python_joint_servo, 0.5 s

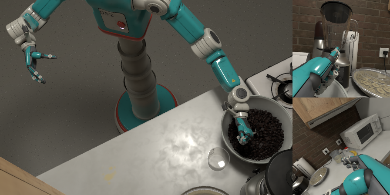R joints 26 41 0 127 -104 59 -99, 343 -91 1226, 8 99 -14, 99 -10 -11, 63, tips 10 -8 81, 14 69 82, 3 70 83, -8 70 80, -19 69 68. L joints 5 44 28 54 -48 24 141, 354 489 1039, 90 -23 -36, -37 -85 -37, 0, tips 41 -64 52, 15 -29 38, 4 -30 37, -8 -28 31, -19 -29 33. Torso joints 490. Camera 714 423 2162, -36 -20 -91, -32 94 -9
right.servo_j([0.456, 0.707, -0.006, 2.222, -1.817, 1.028, -1.726])
right.gripper.move(0.063)
right.move_thumb(0.010, -0.008, 0.081)
right.move_index(0.014, 0.069, 0.082)
right.move_middle(0.003, 0.070, 0.083)
right.move_ring(-0.008, 0.070, 0.080)
right.move_little(-0.019, 0.069, 0.068)
left.servo_j([0.090, 0.767, 0.496, 0.944, -0.836, 0.426, 2.454])
left.gripper.move(0.000)
left.move_thumb(0.041, -0.064, 0.052)
left.move_index(0.015, -0.029, 0.038)
left.move_middle(0.004, -0.030, 0.037)
left.move_ring(-0.008, -0.028, 0.031)
left.move_little(-0.019, -0.029, 0.033)
torso.move(0.490)

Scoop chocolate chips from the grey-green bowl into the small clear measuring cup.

left.servo_j([0.117, 0.840, 0.403, 0.826, -0.903, 0.420, 2.397])
left.move_thumb(0.042, -0.064, 0.052)
left.move_index(0.015, -0.031, 0.036)
left.move_middle(0.004, -0.032, 0.035)
left.move_ring(-0.008, -0.029, 0.031)
left.move_little(-0.019, -0.029, 0.031)
